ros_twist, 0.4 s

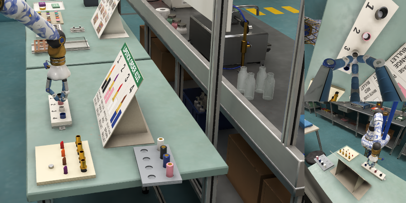R 464 287 85, -1 0 -100, 100 1 -1, 13, tips 0 -15 146, 13 6 146, -13 7 146. Base. Camera 418 -1474 883, 22 88 -43, 97 -24 0

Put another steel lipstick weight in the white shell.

twist: {linear: {x: 0.001, y: 0.002, z: -0.056}, angular: {x: 0.00, y: 0.00, z: 0.00}}
gripper: {position: 0.000}
thumb: {thumb_x: 0.000, thumb_y: 0.000, thumb_z: 0.000}
index: {index_x: 0.000, index_y: 0.000, index_z: 0.000}
middle: {middle_x: 0.000, middle_y: 0.000, middle_z: 0.000}
cmd_vel: {linear: {x: 0.000, y: 0.000}, angular: {z: 0.000}}
